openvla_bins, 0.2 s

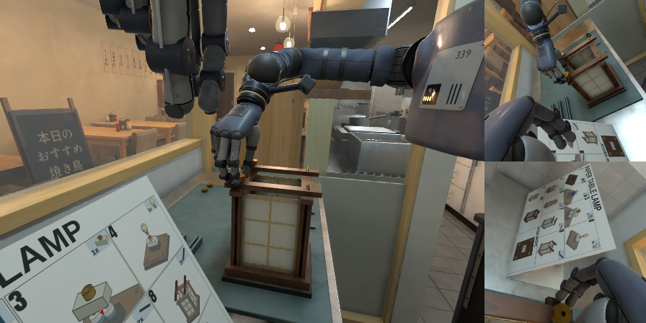R -5 24 484, -3 97 25, -56 20 -81, 29, tips 15 25 124, 24 69 125, 7 69 125, -10 40 66, -22 39 60. L -31 -41 146, -2 97 25, -5 24 -97, 20, tips 15 -29 124, 24 -65 125, 6 -64 125, -10 -40 66, -21 -39 60. Base. Camera 380, 2 -97 -24

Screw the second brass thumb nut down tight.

128 128 128 129 75 114 78 128 128 128 128 128 128 128 128 128 128 128 128 128 128 128 128 128 128 128 128 128 54 128 128 128 128 128 128 128 128 128 128 128 128 128 128 128 128 128 128
